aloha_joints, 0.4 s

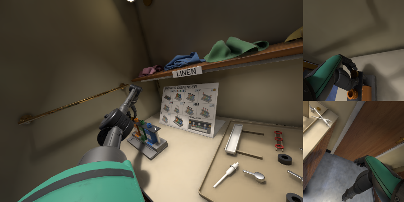R joints 36 55 -10 144 47 -101 47, 447 -217 94, 0 0 -100, 100 1 0, 96, tips 15 -12 123, 21 106 124, 4 106 125, -13 107 122, -28 104 102. L joints 109 80 -66 30 31 -97 78, 277 859 146, 1 -1 -100, 73 -68 1, 19, tips 15 -30 124, 24 -64 125, 6 -64 124, -10 -40 63, -21 -39 57. Torso joints 124. Base. Head 67 9. Camera 175 86 441, 32 91 -27, 88 -39 -27
[1.908, 1.402, -1.155, 0.522, 0.540, -1.691, 1.356, 0.20, 0.015, -0.030, 0.124, 0.024, -0.064, 0.125, 0.006, -0.064, 0.124, -0.010, -0.040, 0.063, -0.021, -0.039, 0.057, 0.636, 0.957, -0.175, 2.510, 0.820, -1.756, 0.816, 1.00, 0.015, -0.012, 0.123, 0.021, 0.106, 0.124, 0.004, 0.106, 0.125, -0.013, 0.107, 0.122, -0.028, 0.104, 0.102, 0.124, 0.000, 0.000, 0.000, 1.169, 0.166]

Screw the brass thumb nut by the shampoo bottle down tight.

[1.795, 1.557, -1.159, 0.761, 0.704, -1.637, 1.273, 0.04, 0.016, -0.044, 0.119, 0.022, -0.054, 0.123, 0.006, -0.058, 0.122, -0.010, -0.040, 0.058, -0.021, -0.039, 0.055, 0.638, 0.956, -0.176, 2.512, 0.820, -1.758, 0.817, 1.00, 0.015, -0.012, 0.123, 0.021, 0.106, 0.124, 0.004, 0.106, 0.125, -0.013, 0.107, 0.122, -0.028, 0.104, 0.102, 0.124, 0.000, 0.000, 0.000, 1.168, 0.166]
